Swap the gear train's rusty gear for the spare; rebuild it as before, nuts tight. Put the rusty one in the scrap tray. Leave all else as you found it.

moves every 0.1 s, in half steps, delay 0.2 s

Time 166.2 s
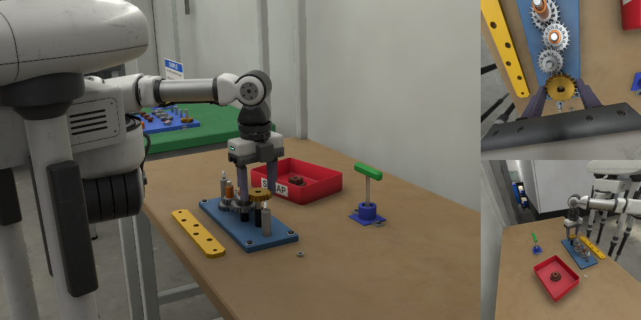C518 R505614530499600499586501550058e417559546

R500520500
R500512500
hold
hold
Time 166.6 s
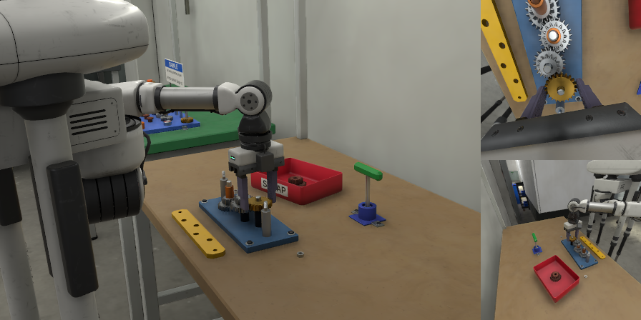C518 R505619530499600499586501550058e416562546

R500498500
hold
hold
hold
R500500500500500500521
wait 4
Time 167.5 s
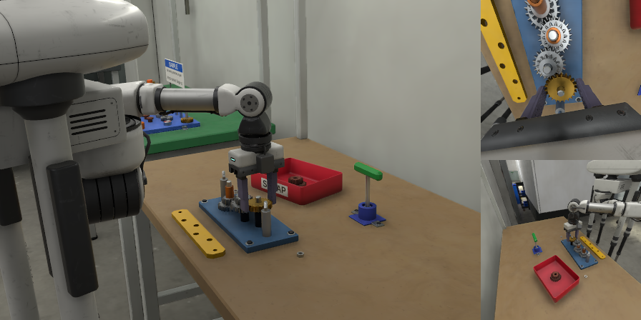C518 R505619530499600499586501550058e416562546

hold
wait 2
R500492500
R500482500
R500466500
